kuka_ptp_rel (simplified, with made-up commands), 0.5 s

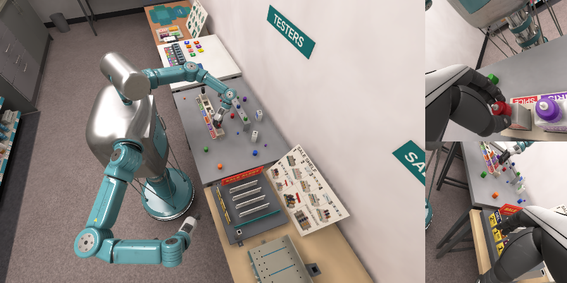R joints 124 116 -114 108 113 -80 -67, 280 -484 188, 0 0 -100, 51 86 0, 96, tips 15 -12 123, 21 106 124, 4 106 125. L joints 85 31 -98 67 124 -80 -103, 475 165 97, 0 0 -100, 67 75 0, 19, tips 15 -29 124, 24 -64 125, 7 -63 125. Torso joints 342. Base. Camera 380 -660 1114, 3 56 -83, 100 -9 -2

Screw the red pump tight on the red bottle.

R: PTP_REL {A1 0.01, A2 0.02, A3 0.11, A4 0.11, A5 -0.01, A6 -0.06, A7 0.13}
L: PTP_REL {A1 1.43, A2 -10.04, A3 -3.60, A4 -10.67, A5 -3.24, A6 -14.23, A7 -23.66}
L: GRIP(4.4)
